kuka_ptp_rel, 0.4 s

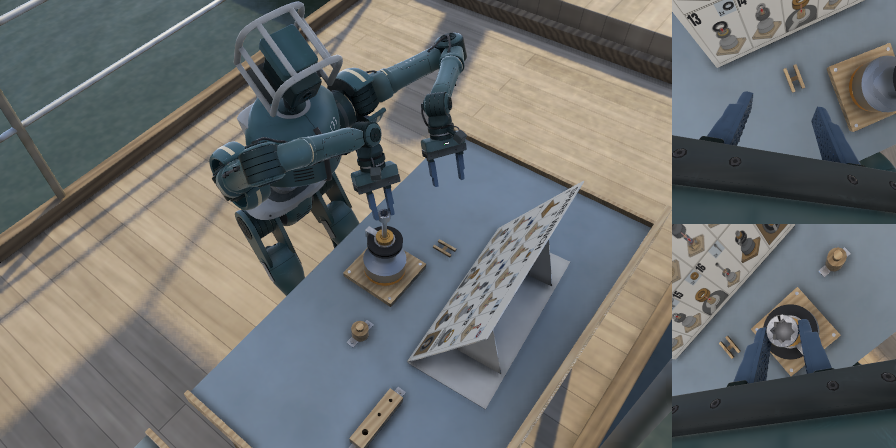R joints 138 8 -106 112 -74 82 119, 378 -7 260, 47 -19 -86, -38 -93 -1, 31. L joints 120 77 -102 136 -90 73 35, 389 235 209, 45 -21 -87, -44 -90 -1, 65. Torso joints 372. Base. Camera 1083 -711 1458, -50 39 -78, 67 74 -7

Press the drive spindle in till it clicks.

R: PTP_REL {A1 -4.01, A2 -2.70, A3 -4.11, A4 3.41, A5 -5.79, A6 -4.45, A7 6.50}
R: GRIP(21.6)
